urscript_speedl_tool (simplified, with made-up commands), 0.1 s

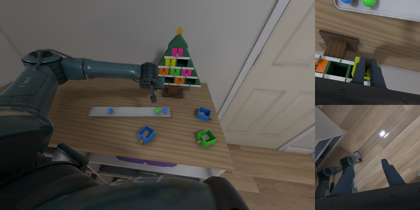R 473 370 -70, 0 100 -1, 76 -1 -65, 60. L -18 364 522, 7 77 64, -99 0 11, 12. Base. Head 26 43. Camera 487, 0 68 73, 100 0 0

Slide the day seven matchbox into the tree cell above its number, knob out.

right: speedl(in_tool([0.000, 0.000, 0.000, 0.00, 0.00, 0.00]), a=5)
right: rq_move(116)
left: speedl(in_tool([-0.017, -0.029, 0.018, 0.04, 0.01, 0.01]), a=5)
left: rq_move(237)
set_base([0.000, 0.000, 0.00])
set_head([0.00, 0.00])
